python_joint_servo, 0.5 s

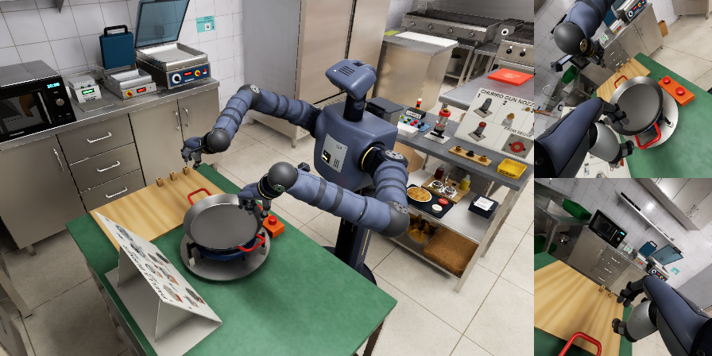R joints 118 5 -117 61 78 -115 119, 636 -171 1153, 8 -30 -95, 18 -93 31, 28, tips 15 25 124, 24 68 125, 6 68 125, -10 41 66, -22 39 60. L joints 100 45 -75 80 117 -84 -39, 564 183 1154, 2 0 -100, -20 98 -1, 28, tips 15 -25 124, 24 -69 125, 6 -68 125, -10 -40 66, -21 -39 60. Torso joints 677. Base. Camera 925 830 1819, -42 -69 -59, -86 51 2
right.servo_j([2.057, 0.090, -2.036, 1.073, 1.366, -2.007, 2.068])
right.gripper.move(0.028)
right.move_thumb(0.015, 0.025, 0.124)
right.move_index(0.024, 0.068, 0.125)
right.move_middle(0.006, 0.068, 0.125)
right.move_ring(-0.010, 0.041, 0.066)
right.move_little(-0.022, 0.039, 0.060)
left.servo_j([1.746, 0.779, -1.302, 1.392, 2.036, -1.458, -0.677])
left.gripper.move(0.028)
left.move_thumb(0.015, -0.025, 0.124)
left.move_index(0.024, -0.069, 0.125)
left.move_middle(0.006, -0.068, 0.125)
left.move_ring(-0.010, -0.040, 0.066)
left.move_little(-0.021, -0.039, 0.060)
torso.move(0.677)
base.move(0.000, 0.000, 0.000)

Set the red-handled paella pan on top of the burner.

right.servo_j([2.055, 0.092, -2.037, 1.075, 1.364, -2.005, 2.070])
right.gripper.move(0.029)
right.move_index(0.023, 0.068, 0.125)
right.move_ring(-0.010, 0.041, 0.065)
right.move_little(-0.021, 0.039, 0.060)
left.move_thumb(0.015, -0.024, 0.124)
left.move_index(0.024, -0.068, 0.125)
